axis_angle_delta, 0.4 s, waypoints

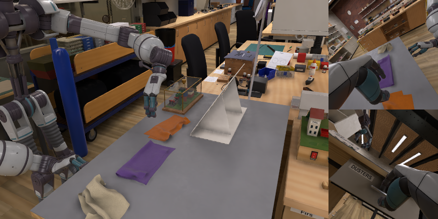R 578 -216 768, 88 -2 -47, 47 -1 88, 23, tips 21 36 153, 30 80 155, 6 79 154. L 758 67 998, 0 0 -100, -24 97 0, 42, tips 21 -27 153, 30 -89 155, 6 -89 154. Base. Camera 1278 -838 1506, -41 80 -44, 90 44 -3

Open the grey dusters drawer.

right position: -0.1 0.0 0.1; rotation: -0.01 0.98 0.22 0.2; gripper: 1.7; thumb: 0.0 0.4 0.0; index: 0.0 -0.5 0.0; middle: -0.1 -0.3 0.1
left position: 0.0 0.0 0.0; gripper: 4.2; thumb: 0.0 0.0 0.0; index: 0.0 0.0 0.0; middle: 0.0 0.0 0.0
base: 0.0 0.0 0.0
